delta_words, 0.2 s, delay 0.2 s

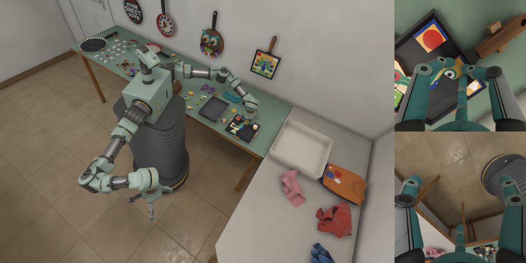R -152 924 288, 0 100 0, 2 0 100, 142, tips 0 -82 147, 71 41 147, -71 41 147. L 437 1099 937, 16 97 20, 61 -26 75, 21, tips 0 10 142, 22 -7 146, -22 -6 146. Base. Camera 1128, 4 80 60, 100 -5 0

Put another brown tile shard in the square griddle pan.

R right 0i500500500m500500500 L right 3 away 1 open 8t500515504i500497499m499496499 B500500500
